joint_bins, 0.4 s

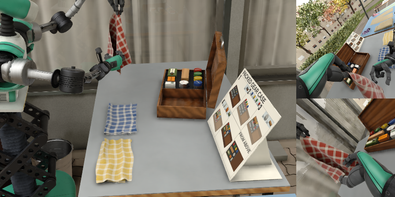R joints 93 30 -106 102 131 25 42, 522 148 1028, -5 100 -2, 100 5 1, 36, tips 15 21 124, 24 73 125, 6 72 125, -10 40 66, -21 39 60. L joints 92 44 -36 79 95 -87 -19, 572 206 1234, 17 -25 -95, -56 77 -30, 0, tips 12 -41 125, 24 -47 125, 6 -51 126, -10 -43 56, -22 -42 51. Torso joints 234. Base. Camera 369 -1677 1702, 16 87 -46, 98 -20 -3

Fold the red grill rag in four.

139 117 115 146 179 179 91 97 128 128 128 128 128 128 128 128 128 128 128 128 128 128 128 128 128 128 128 128 128 128 0 128 128 128 128 128 128 128 128 128 128 128 128 128 128 128 128 128 128 128
